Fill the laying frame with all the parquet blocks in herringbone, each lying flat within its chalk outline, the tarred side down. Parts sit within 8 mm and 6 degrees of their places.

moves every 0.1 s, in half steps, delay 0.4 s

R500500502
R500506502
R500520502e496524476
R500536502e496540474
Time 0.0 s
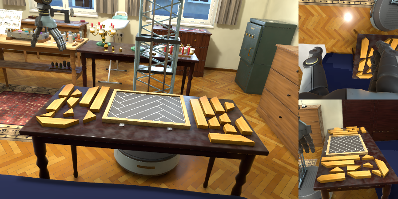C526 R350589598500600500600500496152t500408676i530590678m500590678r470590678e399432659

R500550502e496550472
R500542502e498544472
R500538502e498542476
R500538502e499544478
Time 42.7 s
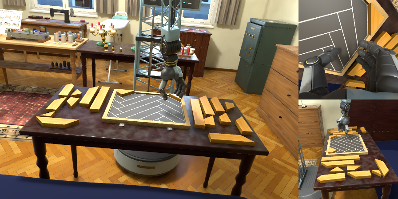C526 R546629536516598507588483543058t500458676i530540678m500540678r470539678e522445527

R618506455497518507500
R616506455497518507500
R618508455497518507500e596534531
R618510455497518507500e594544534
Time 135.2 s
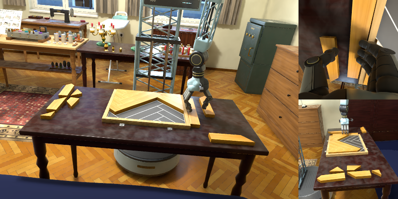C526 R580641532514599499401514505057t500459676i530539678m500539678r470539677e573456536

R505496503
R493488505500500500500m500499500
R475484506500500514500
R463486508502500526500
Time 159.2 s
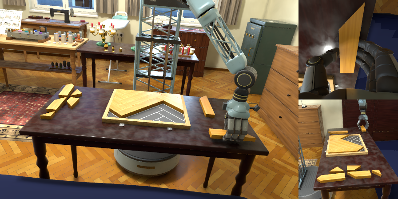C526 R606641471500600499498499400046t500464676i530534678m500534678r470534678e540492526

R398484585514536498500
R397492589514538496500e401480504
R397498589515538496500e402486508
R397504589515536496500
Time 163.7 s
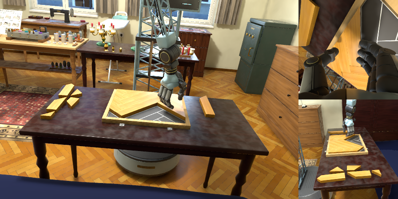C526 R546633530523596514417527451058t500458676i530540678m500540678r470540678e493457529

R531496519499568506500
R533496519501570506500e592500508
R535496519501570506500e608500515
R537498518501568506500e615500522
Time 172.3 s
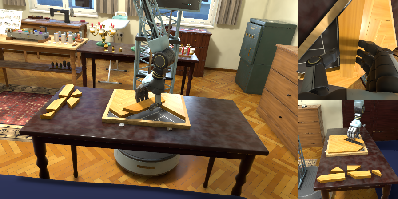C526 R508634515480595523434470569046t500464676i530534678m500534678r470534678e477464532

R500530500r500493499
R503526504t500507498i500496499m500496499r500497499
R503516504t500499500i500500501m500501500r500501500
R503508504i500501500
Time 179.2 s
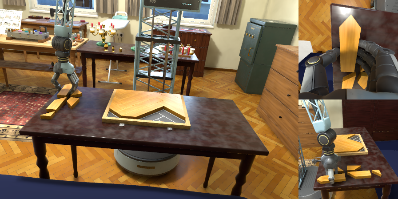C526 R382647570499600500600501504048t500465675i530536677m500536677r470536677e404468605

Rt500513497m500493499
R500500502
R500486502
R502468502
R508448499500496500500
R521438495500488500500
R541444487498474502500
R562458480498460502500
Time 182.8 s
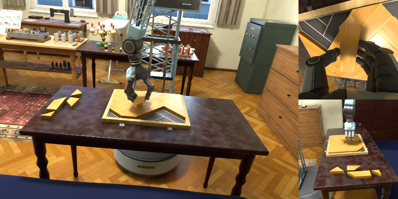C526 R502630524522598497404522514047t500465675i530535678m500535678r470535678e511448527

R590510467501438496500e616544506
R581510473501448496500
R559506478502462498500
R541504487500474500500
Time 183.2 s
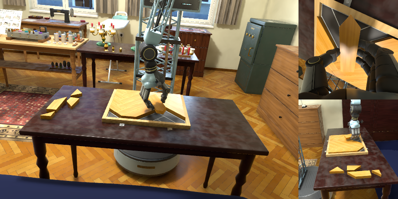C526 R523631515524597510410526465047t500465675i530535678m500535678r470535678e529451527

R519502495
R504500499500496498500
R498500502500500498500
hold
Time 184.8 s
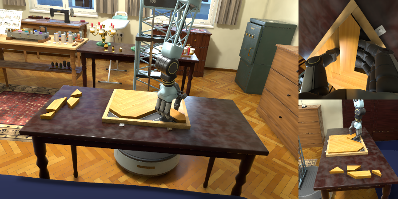C526 R541642511521596520431529434050t500463675i530536678m500536678r470536678e549464527

hold
R501502504t500497501
R503500508
R506500509
R507500509
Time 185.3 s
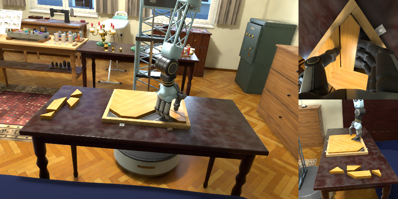C526 R541642511521596520431529434054t500461675i530538678m500538678r470538678e549464527

R508500511
hold
hold
R501502504
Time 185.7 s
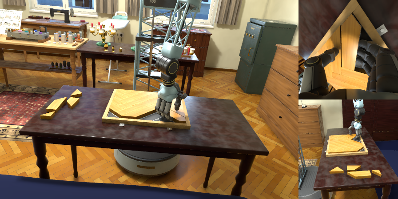C526 R542641512521596520431529434057t500459676i530539678m500539678r470539678e549463527

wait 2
R498486500i500499500
R491470497r500499501
R483468497m500499500
R473474498498498502500r500499500
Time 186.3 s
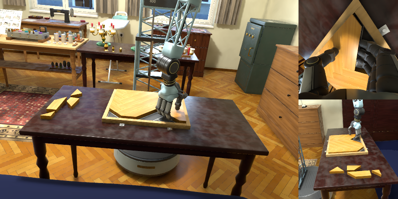C526 R542641513521596520431529434058t500458676i530540678m500540678r470540678e549463527

R451478498495498505500
R426476496491500507500
R402478495489500510500r500501500e467492495
R388482496488500514500
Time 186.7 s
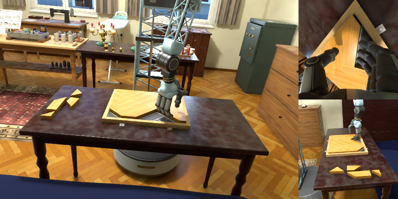C526 R541637512521596520431529434058t500458676i530539678m500539678r470539678e549459528

R383486492486500514500
R384492494486500514500
R382496495486500514500e434506494
R384500494486500514500e428512495
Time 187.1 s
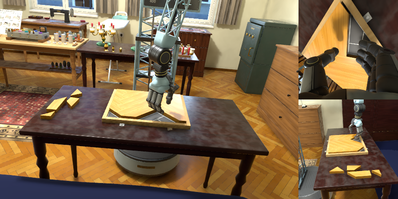C526 R526632511516598515430522432057t500458676i530539678m500539678r470538678e541453528

R390504497486500514500e423514498
R394508499488500512500e425520500
R412510504489500510500e436522502
R432512505491500507500e444524503
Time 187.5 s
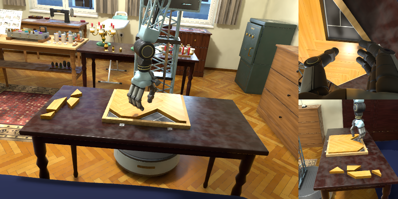C526 R500629508505600505428507431057t500458676i530539678m500539678r470539678e524448527

R446512507493500507500e446524505
R449512508493500507500
R443514509493500507500
R430516503491500507500e438532516
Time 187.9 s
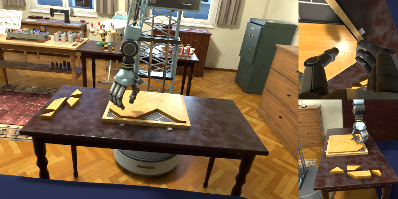C526 R476630507496600496428494430057t500459676i530539678m500539678r470539678e494447530

R427514499489500508500e442534517
R439512502491500506500e465530510
R458510505495500505500e490524500
R481506505e514520488
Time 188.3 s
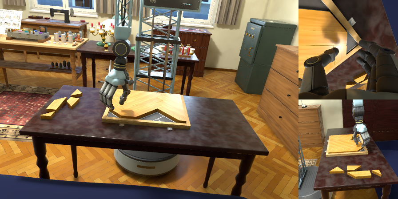C526 R465632506491599492429488431057t500459676i530539678m500539678r470539678e476448536

Re527514481
R501502506e537512476
Re542512473
Re544512473
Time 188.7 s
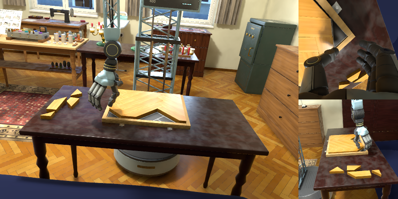C526 R451634504486598486430480432057t500459676i530539678m500539678r470539678e459452543

Re542514473
Re542512473
R501504506
R501514504498500500500
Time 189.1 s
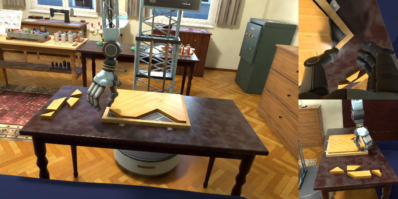C526 R451634504486598486430480432057t500459676i530539678m500539678r470539678e458452544

R501522504
R499526508
R501524506
R501518508
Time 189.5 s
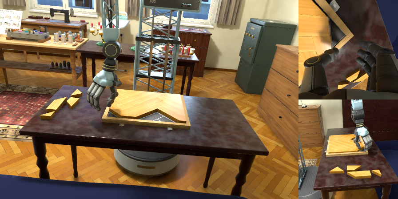C526 R451634504486598486430480432057t500459676i530539678m500539678r470539678e458452544

R501512508
R504506510
R508504513
R506502511
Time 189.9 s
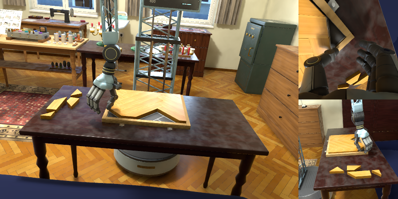C526 R451639503486598485430479432057t500459676i530539678m500539678r470539678e456457544

hold
hold
hold
R501500508t500498500
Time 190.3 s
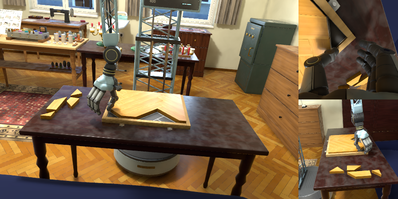C526 R452640504485598485430479432056t500460676i530539678m500539678r470539678e455458545

R504486512
R504474514
R497476519500504500500
R486486527502508498500t500499500i500501500m500501500r500501500
R468488544504514497500
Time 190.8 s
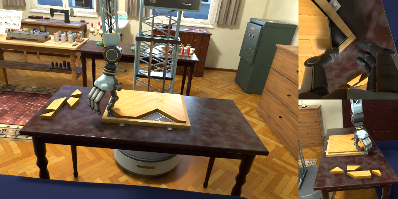C526 R452639504485598485430479432056t500460676i530539678m500539678r470539678e454458545

R455484562505522495500
R442484582505532493500
R432488592505538493500
R429494600507540491500
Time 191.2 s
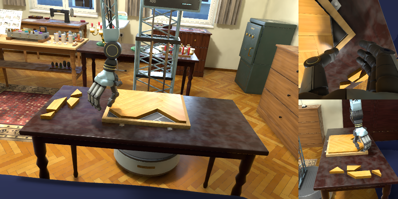C526 R451634506485598485428479434057t500458676i530539678m500539678r470539678e453453546

R431498600506540489500
R430502596505540491500
R428508595505540491500
R428512595503540491500e558536442
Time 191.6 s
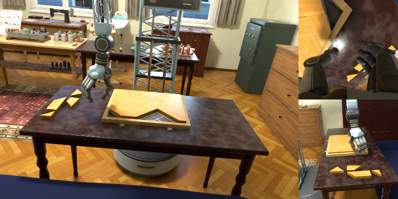C526 R439631521487599491415484450058t500458676i530539678m500540678r470540678e446448553

R429514588501540492500e539540455
R434516583501536492500
R442518578501530494500
R457514558499522496500
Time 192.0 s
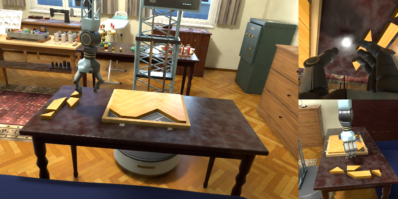C526 R423630540493600498403493478058t500458676i530540678m500540678r470540678e442446557

R472512541500514498500
R488508524500508498500
hold
hold
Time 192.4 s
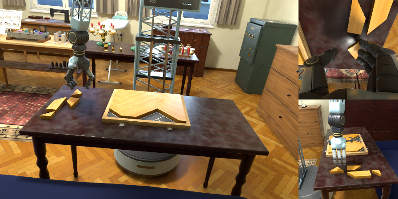C526 R408633557499600500400499504058t500458676i530540678m500540678r470540678e440451557

hold
hold
hold
hold
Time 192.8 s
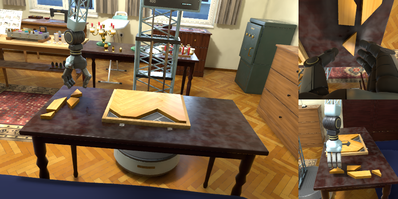C526 R404634562501600499401501511058t500458676i530540678m500540678r470540678e437454559

R503502506
hold
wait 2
R502526502
R500548502
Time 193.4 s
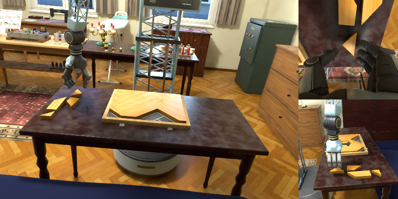C526 R404634562500600499401501511058t500458676i530540678m500540678r470540678e437454559

R501558504
R501552504
R503538504
R503524504t500502500i500498500m500499500r500498500
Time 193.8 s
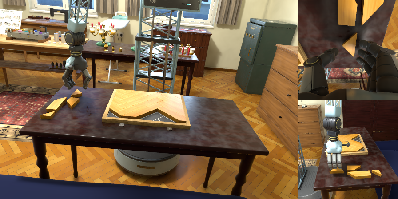C526 R404637562501600499401501511058t500458676i530540678m500540678r470540678e437455559

R503512504500500502500t500505500i500495500m500495500r500495500
R503506506
Rt500505500i500495500m500495500r500495500
Rt500505500i500495500m500495500r500495500
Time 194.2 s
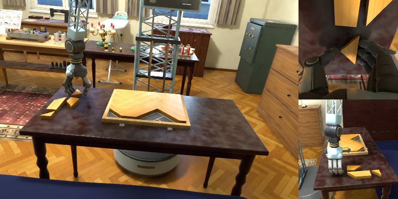C526 R404647561501600500401501511058t500458676i530539678m500540678r470540678e434466560

R501502504t500501500i500495500m500495500r500495500
Rt500503500i500499500m500499500r500499500
Rt500507498i500498499m500499499r500498499
Rt500511497i500497499m500497499r500497499
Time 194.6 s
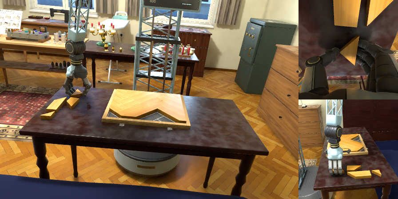C526 R404648562500600500401500511049t500462676i530535678m500535678r470535678e434466560

R503500504t500511497i500496499r500496499
R503486504i500495499m500495499r500495499
R503468504i500494499
R506448499498504500500
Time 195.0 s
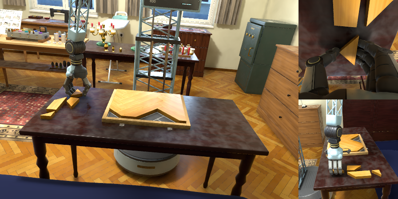C526 R404648562500600500401500511048t500463676i530534678m500534678r470534678e434466560

R515438492498512500500
R527442479500526502500
R539456467502538502500
R549472454503550504500
